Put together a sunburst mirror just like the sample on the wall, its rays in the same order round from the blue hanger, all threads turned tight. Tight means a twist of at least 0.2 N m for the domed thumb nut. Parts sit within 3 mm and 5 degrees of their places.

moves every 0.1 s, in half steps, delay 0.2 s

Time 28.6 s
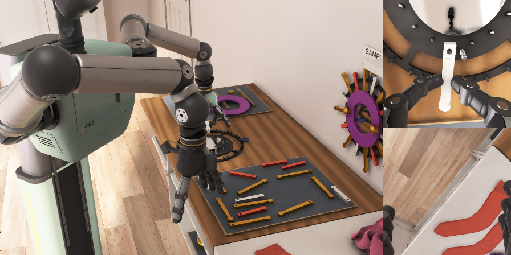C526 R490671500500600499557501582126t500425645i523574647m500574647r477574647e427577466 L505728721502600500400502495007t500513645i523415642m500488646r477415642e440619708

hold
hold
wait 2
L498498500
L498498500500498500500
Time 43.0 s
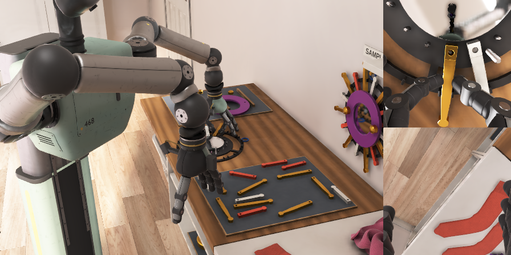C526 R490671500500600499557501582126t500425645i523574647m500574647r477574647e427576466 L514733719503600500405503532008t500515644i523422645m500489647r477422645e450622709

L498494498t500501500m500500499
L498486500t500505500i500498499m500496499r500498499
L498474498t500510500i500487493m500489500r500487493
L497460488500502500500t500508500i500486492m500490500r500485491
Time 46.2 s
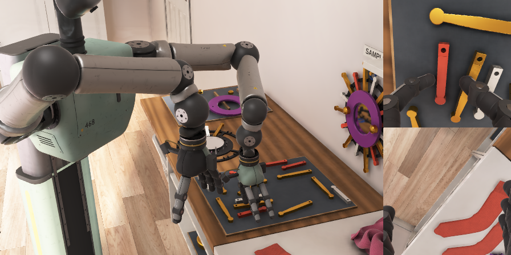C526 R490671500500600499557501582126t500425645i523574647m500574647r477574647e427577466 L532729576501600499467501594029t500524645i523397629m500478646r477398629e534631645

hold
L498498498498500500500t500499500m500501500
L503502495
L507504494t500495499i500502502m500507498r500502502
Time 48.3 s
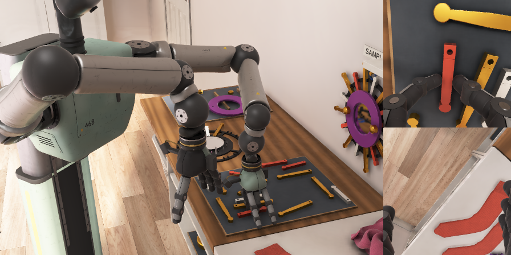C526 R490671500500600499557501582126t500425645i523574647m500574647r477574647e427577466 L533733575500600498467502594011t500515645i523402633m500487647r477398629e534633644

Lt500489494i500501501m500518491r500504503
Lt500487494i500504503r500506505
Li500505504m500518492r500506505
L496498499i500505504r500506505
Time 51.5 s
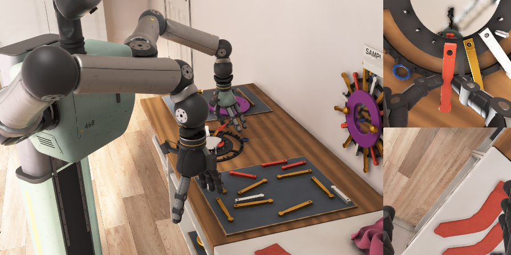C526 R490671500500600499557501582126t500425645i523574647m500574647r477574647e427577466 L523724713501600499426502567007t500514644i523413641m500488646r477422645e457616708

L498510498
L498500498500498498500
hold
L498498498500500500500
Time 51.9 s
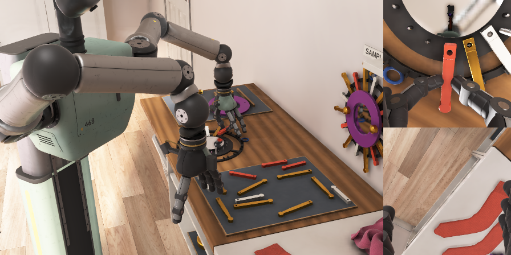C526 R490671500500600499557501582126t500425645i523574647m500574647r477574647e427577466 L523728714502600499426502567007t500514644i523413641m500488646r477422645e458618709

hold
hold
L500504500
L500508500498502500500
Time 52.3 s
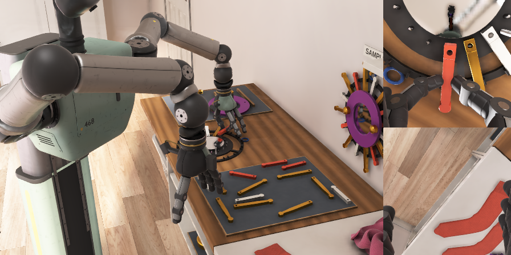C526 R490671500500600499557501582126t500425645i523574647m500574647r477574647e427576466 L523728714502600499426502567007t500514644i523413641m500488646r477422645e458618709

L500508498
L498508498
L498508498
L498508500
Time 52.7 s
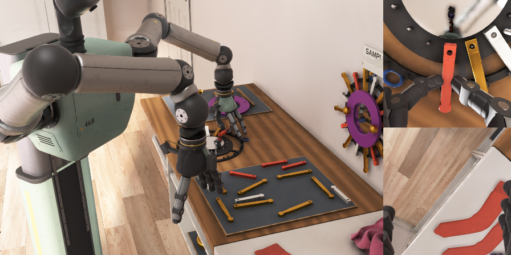C526 R490671500500600499557501582126t500425645i523574647m500574647r477574647e427576466 L523730714501600498426502567007t500514644i523413641m500488646r477422645e459619708

L498506500
L496506501
L496504499
L498502498
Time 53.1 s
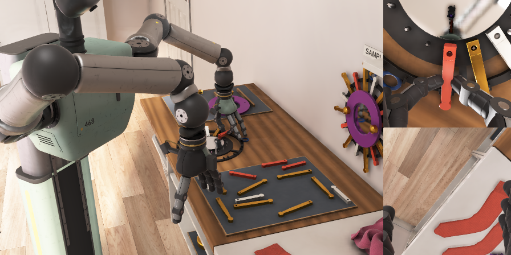C526 R490671500500600499557501582126t500425645i523574647m500574647r477574647e427576466 L523732714501600498426502567007t500514644i523413641m500488646r477422645e460620708

hold
hold
L498498498
hold
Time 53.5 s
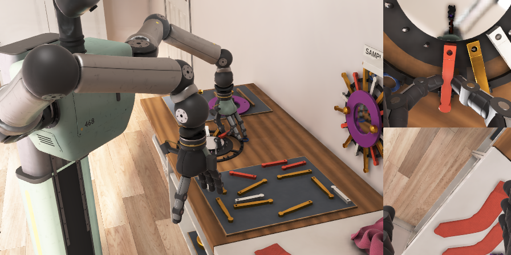C526 R490671500500600499557501582126t500425645i523574647m500574647r477574647e427577466 L523733714501600498426502567007t500513644i523413641m500488646r477422645e461620708

Lt500492497i500499499m500514494
Lt500497499m500505498
L498500500t500501500i500499500m500499500
Li500498499
Lt500501500
Lt500502500m500500499
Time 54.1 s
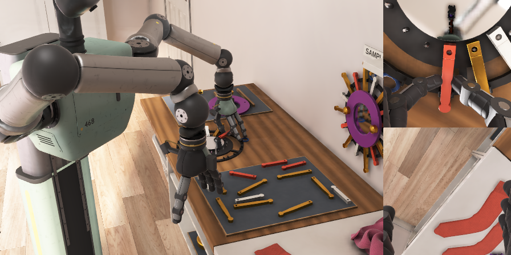C526 R490671500500600499557501582126t500425645i523574647m500574647r477574647e427576466 L523733714501600498426502567010t500514644i523414642m500487646r477422645e461620708

Lt500504500m500498500
Lt500509500i500495497m500492500r500492496
Lt500512501i500493495m500491500r500486492
Lt500513501i500489491m500493500r500486492
Lt500512501i500491493r500487491
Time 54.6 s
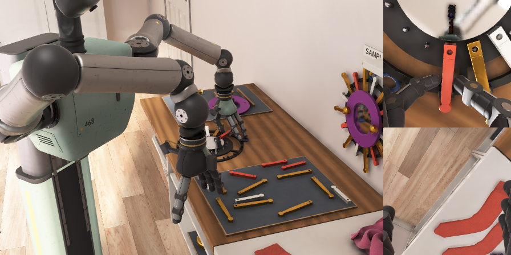C526 R490671500500600499557501582126t500425645i523574647m500574647r477574647e427576466 L523733714501600498426502567018t500518644i523411640m500482646r477418644e461620708

Lr500488491
Lt500507501
L496498499t500503501r500494495
Li500496497r500497497
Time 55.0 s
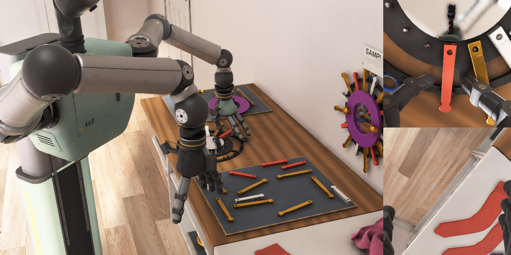C526 R490671500500600499557501582126t500425645i523574647m500574647r477574647e427576466 L523733714501600498426502567032t500527644i523405636m500477646r477402633e461620708

L496496501t500501501
L496494501i500496497
L496486501t500500501i500496496
L498474498t500500501i500496496
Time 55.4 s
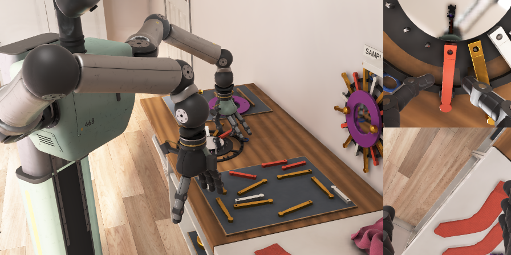C526 R490671500500600499557501582126t500425645i523574647m500574647r477574647e427576466 L523733714501600498426502567032t500527645i523402633m500477646r477398629e461620708

L500460490502508498500t500499501
L505452476502520498500t500497500i500498498
L514462456502538500500e508488498
L522478435500556500500e526492496
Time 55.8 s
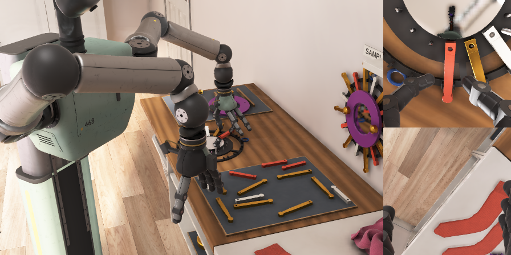C526 R490671500500600499557501582126t500425645i523574647m500574647r477574647e427576466 L523728713502600499428502569033t500528645i523402633m500477646r477398629e459618709

L531490413500570500500i500495495e544496494
L535496395500580500500e559500490
L538498387500582500500e571506486
L541498382502584500500e578510482
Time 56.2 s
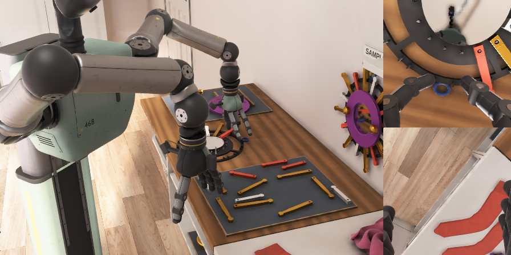C526 R490671500500600499557501582126t500425645i523574647m500574647r477574647e427577466 L529722697501600498467502594030t500525645i523403634m500477646r477398629e463615708

L541496382502584500500e579516480
L539498382500584500500
L541498384500582500500
L541498382500582500500
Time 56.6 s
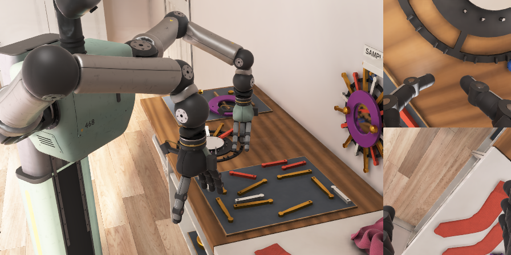C526 R490671500500600499557501582126t500425645i523574647m500574647r477574647e427577466 L539722672500600499529501596030t500525645i523402633m500477646r477398629e478617704

L539496384500582500500
L540496380500584498500
L541498384500584498500
L541498382502584498500
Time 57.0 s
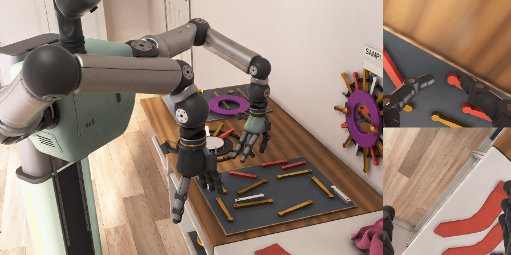C526 R490671500500600499557501582126t500425645i523574647m500574647r477574647e427577466 L548723646498600499580502560030t500525645i523402633m500477646r477398629e498622695

L539496382502582500500
L541496382500584500500e579520406
L539498384500582498500e572504401
L541498382500584498500e569488390
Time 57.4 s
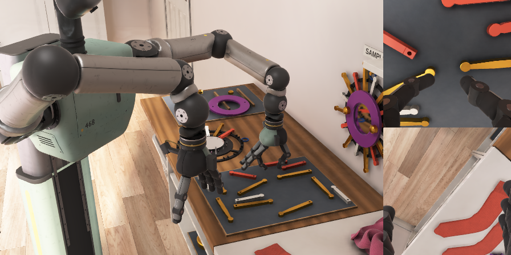C526 R490671500500600499557501582126t500425645i523574647m500574647r477574647e427577466 L557723621497600500600502501030t500525645i523402633m500477646r477398629e516629679

L537500385502584498500e561470383
L538502391502582498500e550464380
L534512406500576498500e537482393
L526524424500566498500
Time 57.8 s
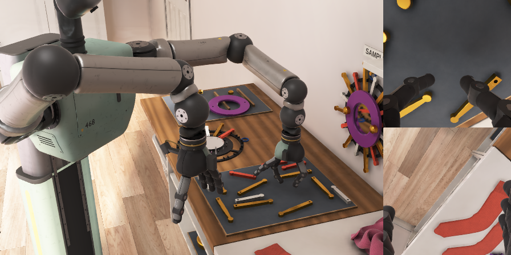C526 R490671500500600499557501582126t500425645i523574647m500574647r477574647e427577466 L566723596498600502581502442030t500525645i523402633m500477646r477398629e531627656

L515526451500546498500
L507518470500528498500
L501508487500512500500
L497502497500504500500
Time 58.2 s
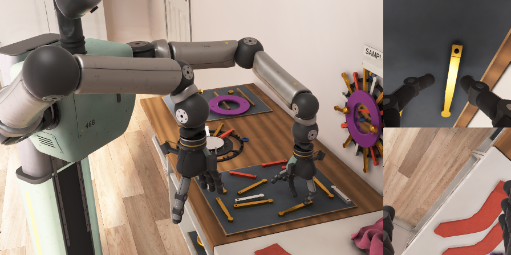C526 R490671500500600499557501582126t500425645i523574647m500574647r477574647e427577466 L572728581499600502550503413030t500525645i523402633m500477646r477398629e536625637

hold
hold
L496500499498498498500t500497500m500501501
L493504497t500498499m500500501
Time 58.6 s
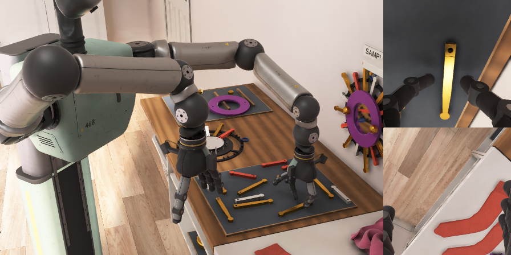C526 R490671500500600499557501582126t500425645i523574647m500574647r477574647e427576466 L572729580499600502547503412030t500525645i523402633m500477646r477398629e537626635

L495510497t500495499i500496497m500506499r500501501
L498514498t500498500i500495496m500502500r500499500
L498514500t500498500m500504499
L496510501t500493498i500500499m500510497r500503503
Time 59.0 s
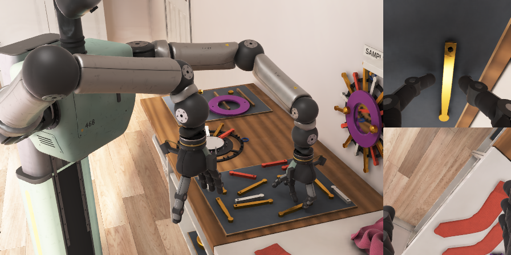C526 R490671500500600499557501582126t500425645i523574647m500574647r477574647e427577466 L572731580499600501547501412025t500522645i523401632m500479646r477398629e536627635

L496504499t500499500i500499499m500501500r500501500
L498500498i500498498m500498501
Lt500503501
L498498500t500503501r500498499
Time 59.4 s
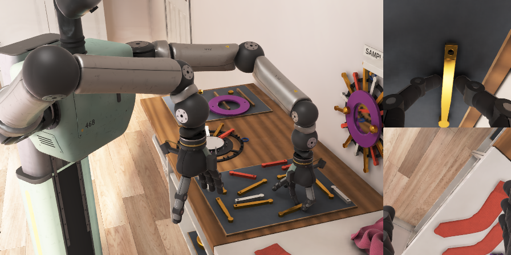C526 R490671500500600499557501582126t500425645i523574647m500574647r477574647e427577466 L572733580499600502547502412016t500519644i523401632m500485645r477399631e536628635

Lt500500501m500501500
Lt500496500m500505500
L496500499
Lt500495500i500498498m500505500
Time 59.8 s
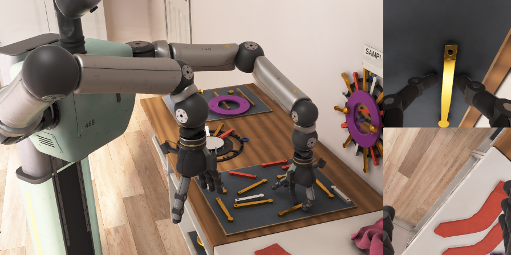C526 R490671500500600499557501582126t500425645i523574647m500574647r477574647e427577466 L572733580499600501547501412021t500520645i523400631m500482646r477396628e536628635

L496500501t500496500m500505500
Lt500496500m500505500
Lt500498500m500501500
Lt500495498i500498498m500509496r500501501
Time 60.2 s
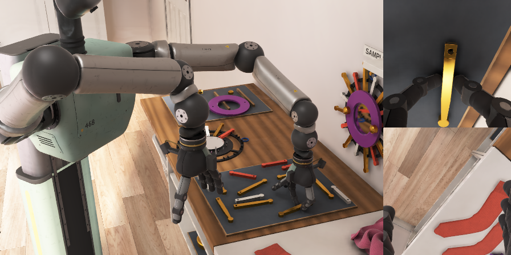C526 R490671500500600499557501582126t500425645i523574647m500574647r477574647e427577466 L572733580500600501547501412011t500516645i523400632m500487647r477397629e536628635

Lt500488495i500501501m500518491r500504504
Lt500484492i500504504m500525487r500508506
Li500506505m500523488r500508506
Lt500484493i500507505m500523488r500506505
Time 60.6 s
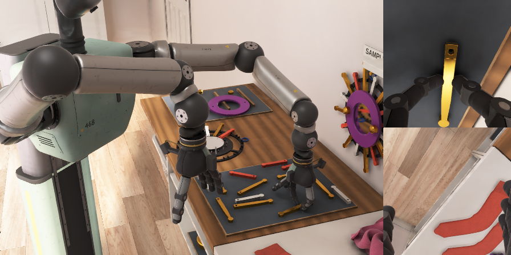C526 R490671500500600499557501582126t500425645i523574647m500574647r477574647e427577466 L572733580500600501547501412008t500515644i523402633m500489646r477399631e536628635

L498496500i500507505r500507505
L498488502
L497474505500496500500i500505503r500507504
L490456519500484500500r500506504
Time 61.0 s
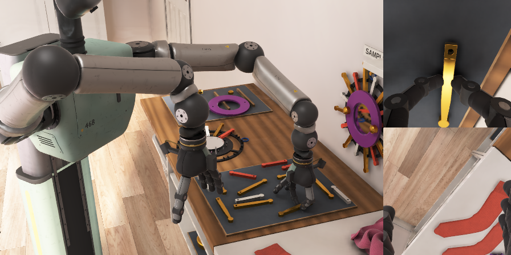C526 R490671500500600499557501582126t500425645i523574647m500574647r477574647e427577466 L572733580499600501547502412007t500514644i523409639m500489646r477408638e536628635

L484444539502468500500i500503502r500507504
L477452563502450500500i500504502r500506503e487474560
L470470583500436502500r500503501e479478577
L464486601498426502500i500502501r500503501e467494596
